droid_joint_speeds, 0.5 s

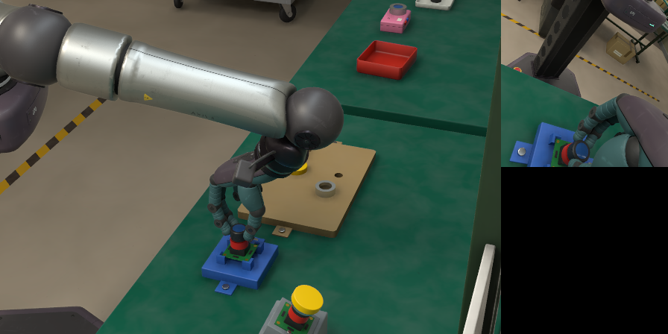R joints 58 76 61 52 -44 109 -150, 479 -301 868, 0 -1 -100, -75 66 0, 18, tips 15 29 124, 24 62 125, 6 62 124, -10 41 61, -21 40 55. Torso joints 657. Camera 471 -1248 1577, 2 84 -54, 100 -5 -3

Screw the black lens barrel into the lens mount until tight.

[0.54, -0.10, 0.07, 0.48, 0.56, -0.96, 1.47, 0.97, 0.000, 0.000, 0.000, 0.000, 0.000, 0.000, 0.000, 0.000, 0.000, 0.000, 0.002, -0.005, -0.001, 0.000, -0.006, 0.001]
